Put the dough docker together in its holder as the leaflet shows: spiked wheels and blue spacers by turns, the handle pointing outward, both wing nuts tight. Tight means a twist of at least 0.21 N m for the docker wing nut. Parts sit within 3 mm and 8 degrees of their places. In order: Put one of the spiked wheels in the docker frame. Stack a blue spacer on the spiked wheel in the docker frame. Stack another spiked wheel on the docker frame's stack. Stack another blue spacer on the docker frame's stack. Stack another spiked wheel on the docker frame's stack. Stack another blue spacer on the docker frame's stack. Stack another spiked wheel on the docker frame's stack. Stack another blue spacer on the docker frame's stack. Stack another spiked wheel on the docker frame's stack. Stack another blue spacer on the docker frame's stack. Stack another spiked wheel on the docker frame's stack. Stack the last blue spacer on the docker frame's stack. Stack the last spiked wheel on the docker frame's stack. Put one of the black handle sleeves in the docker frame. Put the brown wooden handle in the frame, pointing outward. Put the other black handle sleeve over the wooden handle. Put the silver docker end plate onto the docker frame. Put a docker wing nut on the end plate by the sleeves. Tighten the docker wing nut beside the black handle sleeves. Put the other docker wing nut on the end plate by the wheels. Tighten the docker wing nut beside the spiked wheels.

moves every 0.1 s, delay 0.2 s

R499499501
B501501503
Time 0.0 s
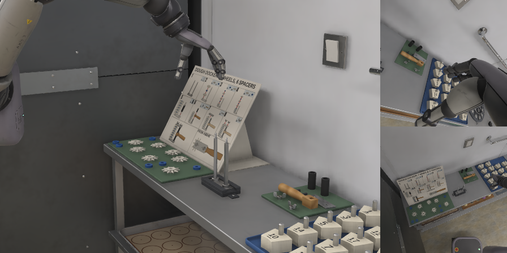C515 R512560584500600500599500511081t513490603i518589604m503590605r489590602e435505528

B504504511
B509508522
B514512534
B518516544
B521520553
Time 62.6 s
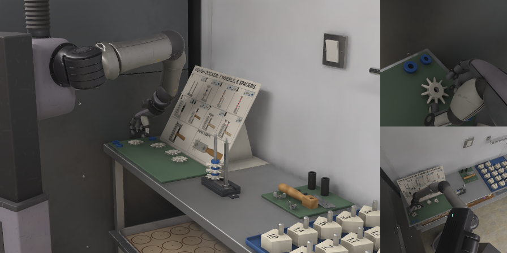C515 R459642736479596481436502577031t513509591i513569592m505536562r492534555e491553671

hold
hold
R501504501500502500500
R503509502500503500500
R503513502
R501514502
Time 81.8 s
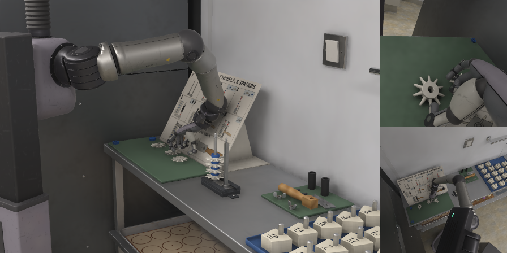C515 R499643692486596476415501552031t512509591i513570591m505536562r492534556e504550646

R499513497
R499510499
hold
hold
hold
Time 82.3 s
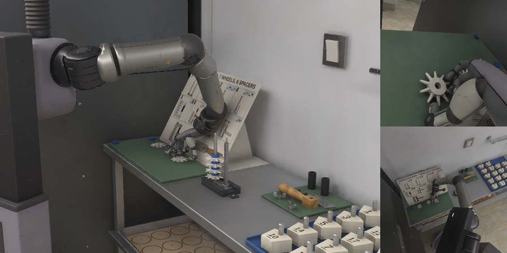C515 R499648691486596476416501554031t512509591i513570591m505536562r492534556e504553646

Rt500502499i500496500
Rt501504499i501495500
hold
Rt501505500i501495500
Ri500495500
Rt500503500i500495500
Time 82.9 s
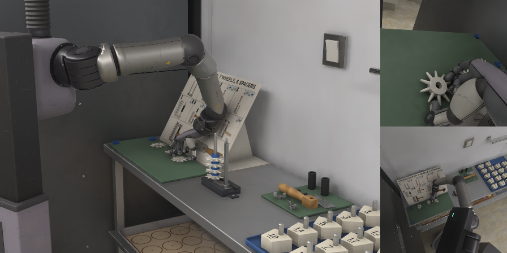C515 R499648691486596476416501554026t513512590i513565591m505536562r492534556e504553646

Rt500502500i500495500
Rt499499500i500499500
Rt500501499i500498499m500500498r500500498
Rm500500497
Rt501504499i501496499r500500497
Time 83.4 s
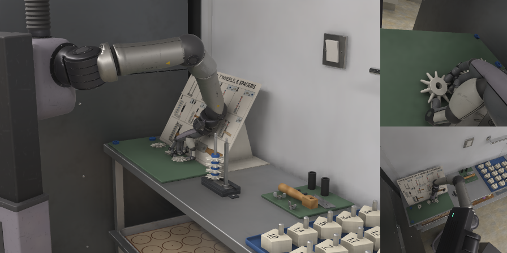C515 R499648691486596476416501554021t513515591i514560592m505536562r492534556e504553646

Rm500500497
Rt500504500m500500497r500500498
Ri500496500r500500498
Rt500504499i500495499m500500497r500500498
R500494499r500500498
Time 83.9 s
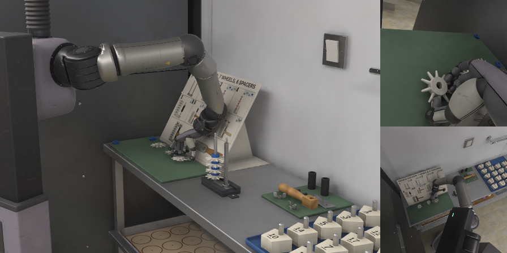C515 R499648691486596476416501554019t514517590i514560591m505536558r492534552e504553646

R501484496
R506471486501500499500
R513459471i501494498m500501499r500501499
R520451458502500499500
R523446450502500499500
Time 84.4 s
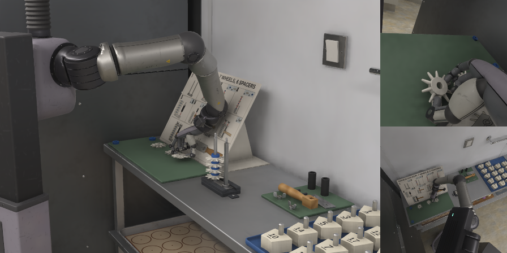C515 R499646691486596476416501554018t514518590i514559592m505536555r492534550e505550643

R524444448502500499500
R524444447
R525446445501500499500
R527449443501499499500
R528459440502499499500e484490454
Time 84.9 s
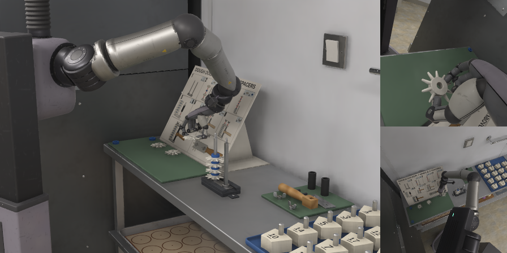C515 R509623671488597480416501554018t514518590i514559591m505537554r492535549e503537621

R530473438e486495463
R527487443501500500500e490495478
R521497455e494495492
R514504471e497494502
R507508485e501497507
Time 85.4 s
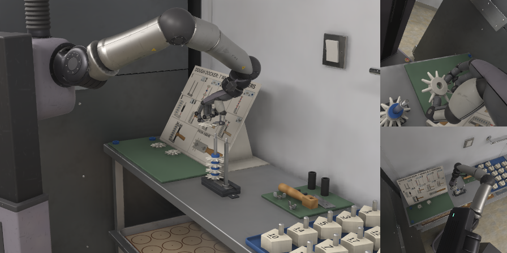C515 R521608647489598483416500554018t514518590i514559591m505537554r492535549e498533602

R503511494e503500507
R500514498e504504505
R500513500
hold
R499503501500500499500
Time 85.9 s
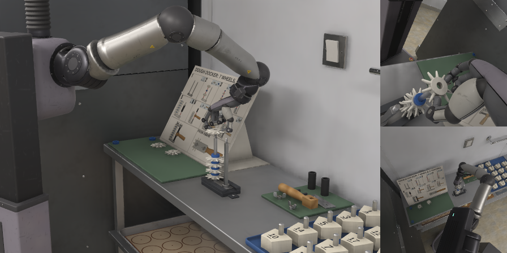C515 R525611640489598483416500554018t514518590i514559591m505537554r492535549e498532603

hold
hold
R499499500
hold
R500500500500500501500
